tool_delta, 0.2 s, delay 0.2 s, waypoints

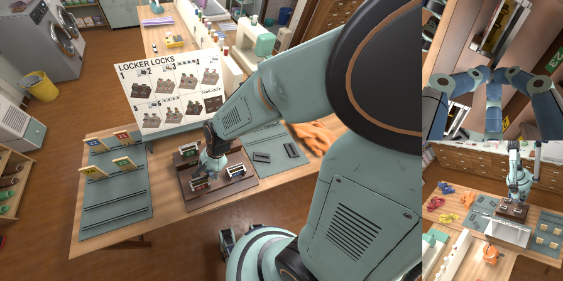R -4 581 241, -11 99 -5, -33 1 94, 3, tips 0 -12 147, 7 5 146, -6 6 146. Base. Camera 715, 0 83 56, 100 0 0

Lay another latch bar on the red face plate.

R498501514499490500497t500513493i496493497m505492495 B500500500
